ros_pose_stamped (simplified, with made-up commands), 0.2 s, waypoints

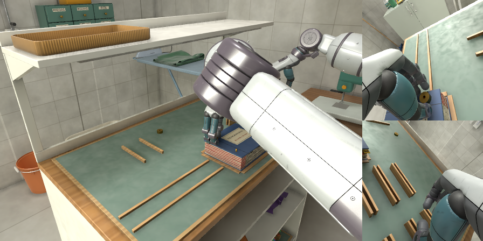R 928 -432 125, 0 0 -100, 75 66 0, 14, tips 24 34 133, 26 82 135, 9 54 93. L 823 7 88, 0 0 -100, 47 -88 0, 28, tips 21 -33 153, 34 -82 155, 9 -82 154. Base. Camera 236 527 519, 76 -49 -43, -55 -83 -2
right_pose: {position: {x: 0.9284, y: -0.4317, z: 0.1254}, orientation: {x: 0.410, y: 0.912, z: 0.001, w: 0.002}}
right_gripper: {position: 0.0135}
right_thumb: {thumb_x: 0.0243, thumb_y: 0.0342, thumb_z: 0.1330}
right_index: {index_x: 0.0257, index_y: 0.0820, index_z: 0.1353}
right_middle: {middle_x: 0.0085, middle_y: 0.0543, middle_z: 0.0928}
left_pose: {position: {x: 0.8231, y: 0.0071, z: 0.0876}, orientation: {x: 0.970, y: 0.244, z: -0.002, w: 0.000}}
left_gripper: {position: 0.0283}
left_thumb: {thumb_x: 0.0213, thumb_y: -0.0334, thumb_z: 0.1533}
left_index: {index_x: 0.0339, index_y: -0.0822, index_z: 0.1549}
left_middle: {middle_x: 0.0094, middle_y: -0.0820, middle_z: 0.1542}
base: {forward: 0.0000, left: 0.0000, turn_left: 0.000}

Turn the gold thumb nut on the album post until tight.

right_pose: {position: {x: 0.9282, y: -0.4320, z: 0.1254}, orientation: {x: 0.410, y: 0.912, z: 0.001, w: 0.002}}
right_gripper: {position: 0.0137}
right_thumb: {thumb_x: 0.0246, thumb_y: 0.0344, thumb_z: 0.1333}
right_index: {index_x: 0.0256, index_y: 0.0819, index_z: 0.1353}
right_middle: {middle_x: 0.0085, middle_y: 0.0543, middle_z: 0.0929}
left_pose: {position: {x: 0.8231, y: 0.0071, z: 0.0876}, orientation: {x: 0.973, y: 0.231, z: -0.002, w: 0.000}}
left_gripper: {position: 0.0257}
left_thumb: {thumb_x: 0.0213, thumb_y: -0.0354, thumb_z: 0.1533}
left_index: {index_x: 0.0339, index_y: -0.0792, index_z: 0.1549}
left_middle: {middle_x: 0.0094, middle_y: -0.0800, middle_z: 0.1542}
